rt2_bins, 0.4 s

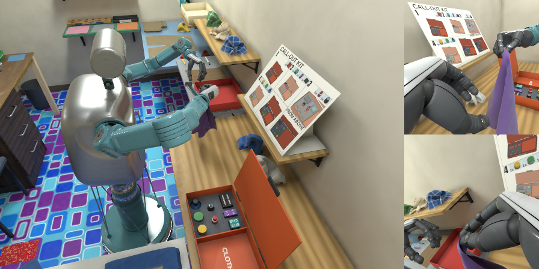R 473 33 401, -11 94 -31, 99 14 4, 0, tips 16 46 124, 21 53 126, 4 45 124. L 465 204 358, -28 -65 -71, -75 61 -26, 36, tips 15 -21 124, 21 -72 126, 4 -73 126. Base. Camera 234 -949 1012, 17 73 -66, 97 -23 0

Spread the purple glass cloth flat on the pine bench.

0 126 116 143 99 118 126 255 128 128 128 128 128 128 128 128 128 127 127 95 99 160 152 156 128 128 128 128 128 128 128 128 128 128 128 128
